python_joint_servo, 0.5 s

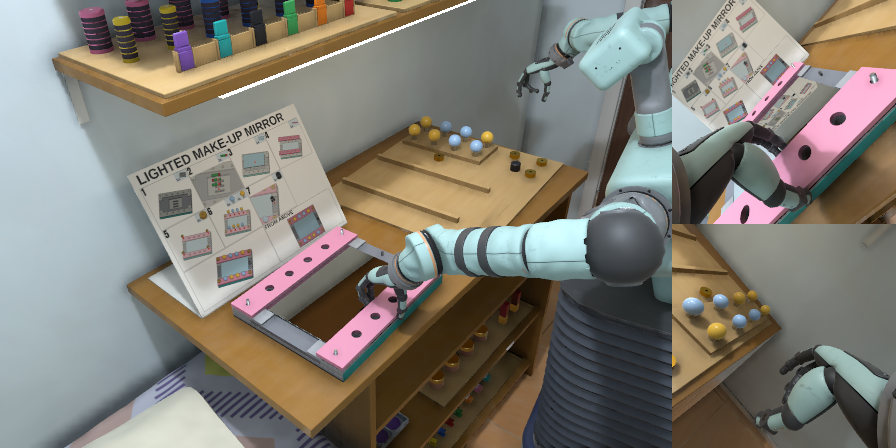R joints 62 136 -45 123 120 -48 41, 467 -425 138, 0 1 -100, 100 -9 0, 34, tips 15 6 105, 18 73 105, 4 32 88. L joints 64 129 -65 124 108 -29 22, 462 439 37, 1 0 -100, -99 12 -1, 54, tips 13 -5 104, 18 -71 105, 3 -72 105. Torso joints 95. Base. Camera 84 1130 754, 47 -68 -56, -84 -54 -5
right.servo_j([1.087, 2.372, -0.786, 2.152, 2.097, -0.842, 0.713])
right.gripper.move(0.034)
right.move_thumb(0.015, 0.006, 0.105)
right.move_index(0.018, 0.073, 0.105)
right.move_middle(0.004, 0.032, 0.088)
left.servo_j([1.125, 2.253, -1.136, 2.172, 1.882, -0.511, 0.385])
left.gripper.move(0.054)
left.move_thumb(0.013, -0.005, 0.104)
left.move_index(0.018, -0.071, 0.105)
left.move_middle(0.003, -0.072, 0.105)
torso.move(0.095)
base.move(0.000, 0.000, 0.000)

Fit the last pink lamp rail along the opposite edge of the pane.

right.move_thumb(0.015, 0.006, 0.104)
right.move_index(0.017, 0.072, 0.105)
right.move_middle(0.005, 0.031, 0.089)
left.servo_j([1.124, 2.252, -1.135, 2.171, 1.880, -0.512, 0.386])
left.gripper.move(0.063)
left.move_thumb(0.013, 0.000, 0.104)
left.move_index(0.018, -0.078, 0.106)
left.move_middle(0.003, -0.078, 0.105)
